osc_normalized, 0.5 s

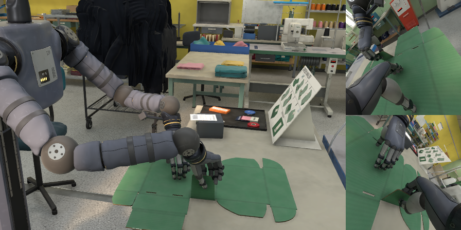R 669 -117 51, 22 4 -97, 21 97 8, 3, tips 16 40 122, 21 56 124, 4 60 124, -13 61 122, -28 63 109. L 543 23 16, 1 -2 -100, -40 92 -2, 96, tips 15 12 123, 21 -105 124, 4 -106 125, -13 -107 122, -28 -104 102. Base. Camera 712 -1015 591, -15 93 -34, 99 17 2

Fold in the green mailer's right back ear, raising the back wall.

[0.000, -0.024, -0.025, -0.002, 0.039, 0.014, 0.84, -0.009, -0.064, 0.033, 0.000, 0.016, 0.020, 0.000, -0.009, 0.011, 0.000, -0.029, 0.001, 0.000, -0.025, 0.000, 0.000, 0.000, 0.000, 0.000, 0.000, 0.000, -1.00, 0.000, 0.000, 0.000, 0.000, 0.000, 0.000, 0.000, -0.009, -0.002, 0.000, 0.000, 0.000, 0.000, 0.000, 0.000, 0.000, 0.000, 0.000]
